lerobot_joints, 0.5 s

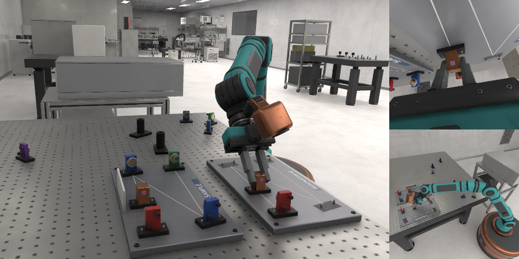R joints -25 35 68 32 44 -49, 984 519 49, 36 57 -74, -84 54 1, 24. Base. Camera 1641 862 354, -75 -61 -26, -64 77 3
{"j1.pos": -24.9, "j2.pos": 35.2, "j3.pos": 67.7, "j4.pos": 31.7, "j5.pos": 43.5, "j6.pos": -48.8, "grip.pos": 22, "forward.pos": 0.0, "left.pos": 0.0, "turn_left.pos": 0.0}

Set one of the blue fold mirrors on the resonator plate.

{"j1.pos": -24.9, "j2.pos": 35.2, "j3.pos": 67.8, "j4.pos": 31.7, "j5.pos": 43.6, "j6.pos": -48.7, "grip.pos": 54, "forward.pos": -0.1, "left.pos": -0.2, "turn_left.pos": 0.0}
